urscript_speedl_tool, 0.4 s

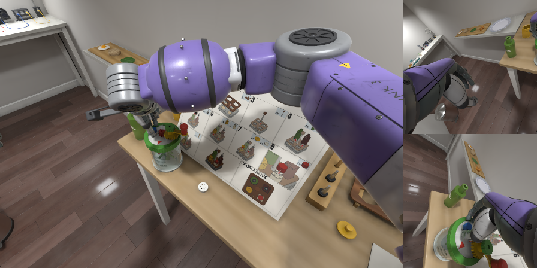R -144 371 383, 13 99 3, -26 0 97, 28, tips 16 25 125, 21 68 125, 4 68 125, -10 42 61. L -401 264 209, 0 100 0, 29 0 -96, 28, tips 15 -25 124, 24 -68 125, 6 -68 125, -10 -41 66. Base. Head -12 46. Camera 1418, 0 72 70, 100 0 0

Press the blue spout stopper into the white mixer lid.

speedl(in_tool([-0.005, 0.000, -0.038, 0.00, 0.00, 0.00]), a=5) # right
rq_move(185) # right
set_thumb([0.000, 0.000, 0.000]) # right
set_index([0.004, -0.002, 0.000]) # right
set_middle([0.004, -0.001, 0.000]) # right
set_ring([-0.002, -0.001, 0.002]) # right
speedl(in_tool([0.000, 0.000, 0.000, 0.00, 0.00, 0.00]), a=5) # left
rq_move(179) # left
set_thumb([0.000, 0.000, 0.000]) # left
set_index([0.000, 0.000, 0.000]) # left
set_middle([0.000, 0.000, 0.000]) # left
set_ring([0.000, 0.000, 0.000]) # left
set_base([0.000, 0.000, 0.000])
set_head([0.00, 0.00])
